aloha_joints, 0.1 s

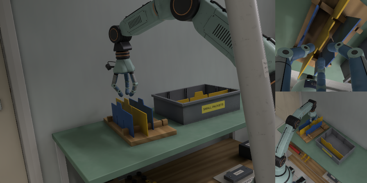R joints -13 32 64 -3 73 112, 573 130 161, 1 -1 -100, -13 -99 1, 31, tips 0 -24 146, 21 12 147, -20 12 146. Torso joints 160. Base. Camera -343 621 382, 84 -50 -21, -53 -85 -8
[-0.232, 0.553, 1.120, -0.058, 1.274, 1.946, 0.22, 0.000, -0.024, 0.146, 0.021, 0.012, 0.147, -0.020, 0.012, 0.146, 0.160, 0.000, 0.000, 0.000]

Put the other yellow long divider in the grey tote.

[-0.231, 0.556, 1.124, -0.058, 1.266, 1.944, 0.21, 0.000, -0.022, 0.146, 0.018, 0.011, 0.147, -0.019, 0.011, 0.146, 0.160, 0.000, 0.000, 0.000]
